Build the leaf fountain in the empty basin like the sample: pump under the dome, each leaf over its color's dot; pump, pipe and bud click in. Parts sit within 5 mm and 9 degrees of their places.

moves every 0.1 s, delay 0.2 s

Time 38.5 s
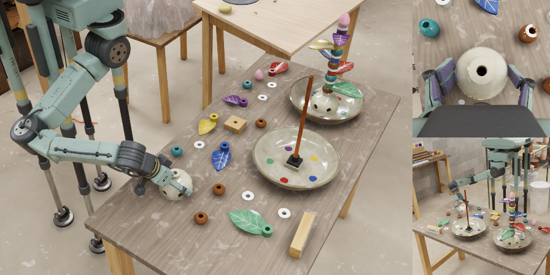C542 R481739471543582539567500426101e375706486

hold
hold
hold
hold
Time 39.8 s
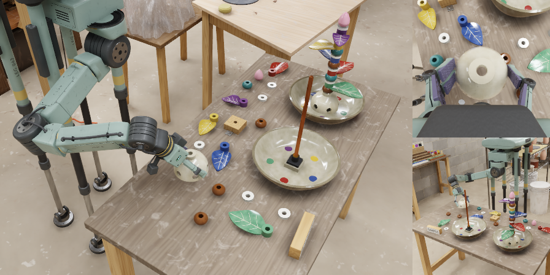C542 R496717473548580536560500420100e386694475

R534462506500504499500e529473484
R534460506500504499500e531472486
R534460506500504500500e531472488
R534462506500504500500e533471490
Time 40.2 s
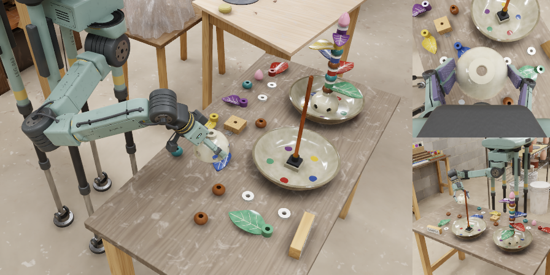C542 R512699476550580533555500416100e399681467

R534461506500504500500e534469492
R534460505499504500500e532467496
R534460505499504499500e534468498
R534462505500505499500e532470501
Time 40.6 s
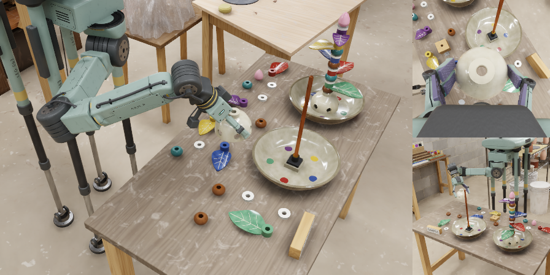C542 R527682479551580530550501413100e415667464

R533462504500505500500
R533462504499506500500
R535461504499506500500
R537462505499507500500e536469512
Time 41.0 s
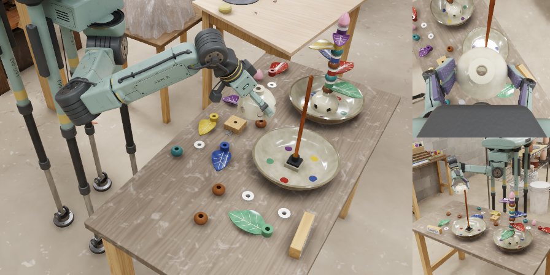C542 R542665481553581526544501410100e430654465

R537466505499507500500e534469515
R539469507499508499500e536472518
R541475510500508500500e538477521
R545484515500508500500e542483522
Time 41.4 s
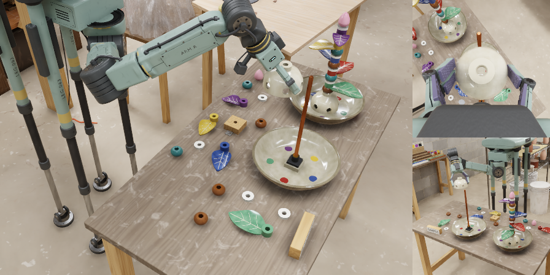C542 R558649483554581520535500406100e447640472

R546493519499508500500e544496522
R541500518499506500500
R534503516499503500500
R523502511499502499500
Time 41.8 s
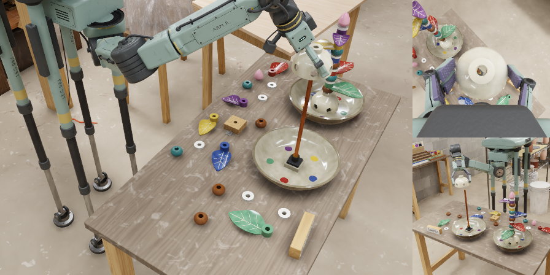C542 R577643490555582514524501403100e466636482

R514501507
R507501502
hold
hold
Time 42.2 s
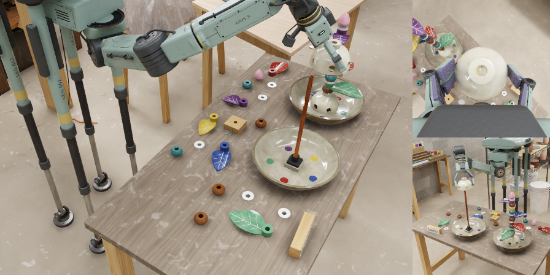C542 R587643495556582512521500402100e473636487

hold
hold
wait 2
R489501497
R479503495
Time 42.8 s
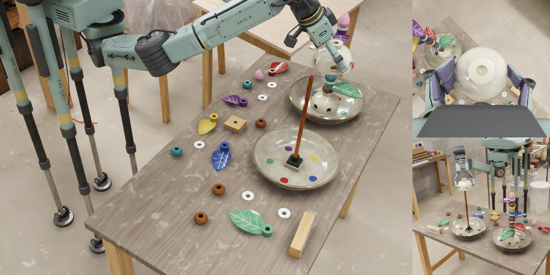C542 R587644495556582512521500402100e473636486

R473507494
R473511495e474505482
R482512496
R493511498
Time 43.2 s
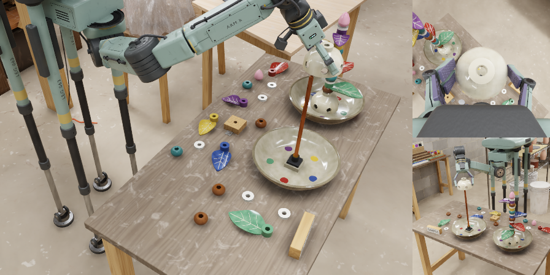C542 R578646493557581512521499402100e462639479

R499510500
R500510500500500501500
R499509500
R499508500
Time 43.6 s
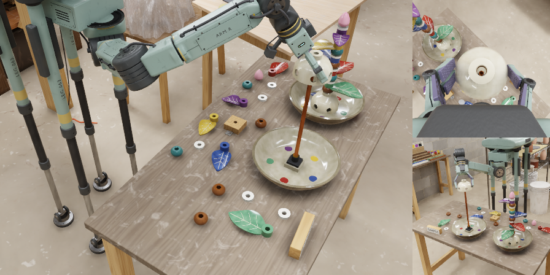C542 R575651492556582512521500402100e460641476

R500509500
R500511500
R500514500
R500516500e495506496
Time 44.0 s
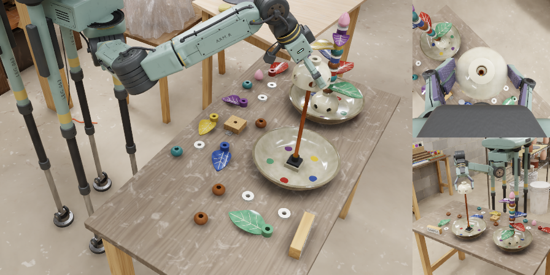C542 R575655492556582512521500402100e459644475

R500516500
R499516500
R499514500
R500512500
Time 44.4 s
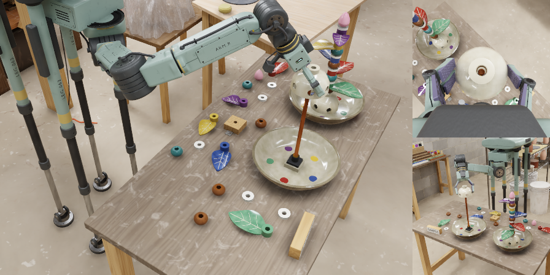C542 R575662492556582512521500402100e458647473

R500511500
R500513500
R500519500e495509496
R499527500e494511495
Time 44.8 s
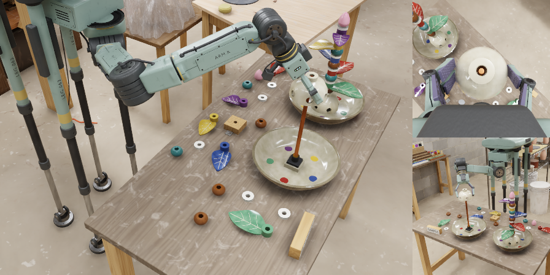C542 R575668492556582512521500402100e457651472

R499536499e494517494
R500542499e494521494
R500545500e496523495
R500544501e494524495
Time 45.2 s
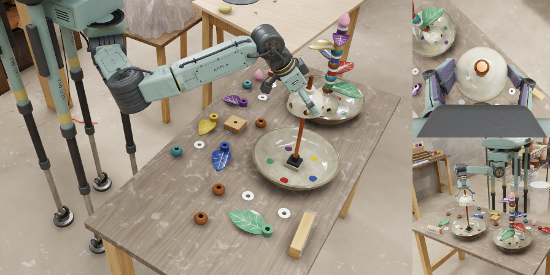C542 R575682492556582512521500402100e454658470

R499544500e495523496
R499546500e495521497
R500546500
R500544500
